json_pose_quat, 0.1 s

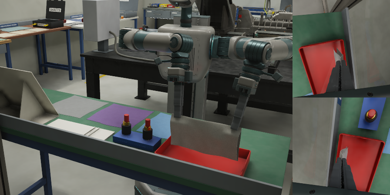R 766 138 188, 31 8 -95, -94 13 -30, 3. L 796 344 188, 28 -16 -95, 94 -13 30, 2. Base. Camera 1837 370 645, -89 -30 -34, -32 95 1
{"right": {"position": [0.766, 0.138, 0.188], "rotation": [0.146, -0.654, 0.739, -0.074], "gripper": 0.003}, "left": {"position": [0.796, 0.344, 0.188], "rotation": [0.154, 0.751, 0.639, 0.053], "gripper": 0.002}, "base": [0.000, 0.000, 0.000]}

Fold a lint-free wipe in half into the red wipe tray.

{"right": {"position": [0.793, 0.130, 0.180], "rotation": [0.157, -0.653, 0.736, -0.091]}, "left": {"position": [0.821, 0.336, 0.179], "rotation": [0.169, 0.750, 0.636, 0.068], "gripper": 0.003}}
